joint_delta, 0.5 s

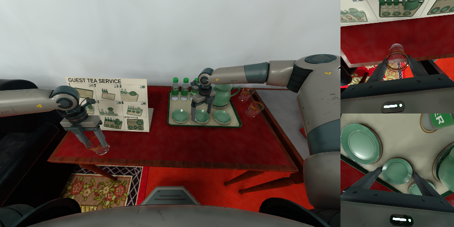R joints 94 32 -112 96 -84 77 31, 593 -199 21, -13 -8 -99, 50 -87 0, 120. L joints 105 70 -119 133 -86 81 61, 371 360 70, -21 0 -98, 0 -100 0, 69. Torso joints 650. Base. Head 0 50. Camera 133 1 591, 64 0 -77, 0 -100 0

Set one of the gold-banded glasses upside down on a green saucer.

R502582594516668487464500 L540561566464691428346490 T501 B500500500
